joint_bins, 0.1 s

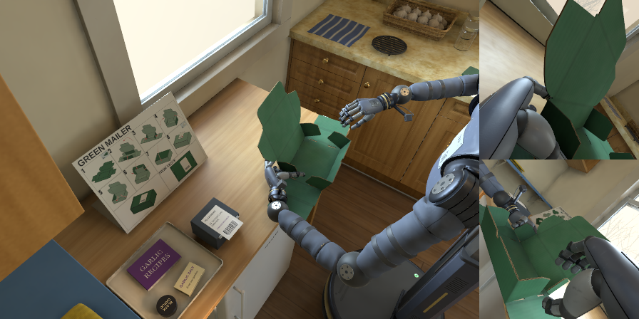R joints 0 65 -27 121 113 -15 -69, 449 -173 1002, 43 43 -79, 39 70 60, 53, tips 15 13 124, 21 80 125, 4 81 125, -13 82 122, -27 83 109. L joints 21 28 -32 72 133 -40 -16, 570 86 948, -8 -99 -7, -100 8 0, 96, tips 9 31 113, 19 -94 127, 4 -100 125, -10 -40 66, -23 -39 59. Torso joints 797. Base. Camera 210 882 1957, 38 -53 -76, -81 -58 0

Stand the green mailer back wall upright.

123 117 143 112 141 104 109 140 128 128 128 128 128 128 128 128 128 128 128 128 128 128 128 129 128 128 126 128 127 128 255 128 128 128 128 128 128 128 128 128 128 128 128 128 128 128 128 128 128 128
